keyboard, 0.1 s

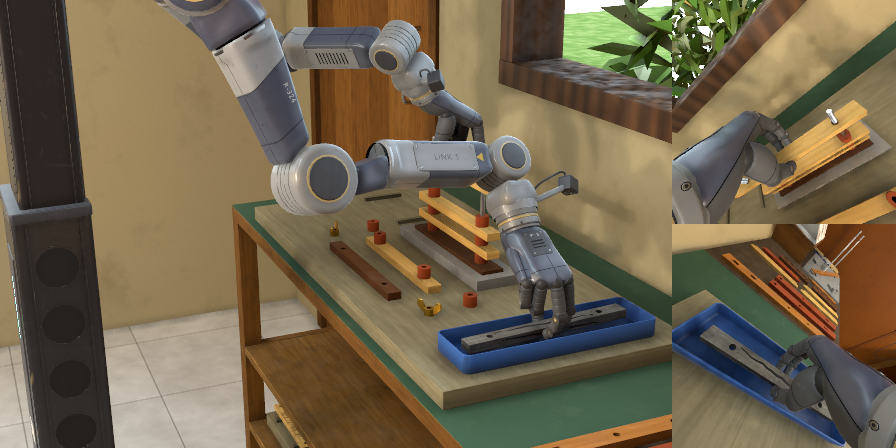R 285 615 1340, 0 100 3, 39 3 -92, 23, tips 16 26 125, 24 64 125, 6 64 125, -10 43 56, -22 42 51. L 197 480 1687, -2 100 0, -94 -2 -33, 19, tips 15 -29 124, 24 -63 124, 6 -63 125, -10 -43 56, -22 -42 51. Base. Camera 675, -1 32 95, 100 2 0

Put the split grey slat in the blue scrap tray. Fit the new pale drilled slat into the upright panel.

R> r9 z5 thumb 0 -2 0 index 0 3 0 middle 0 2 0 ring 0 0 1 L> f10 x15
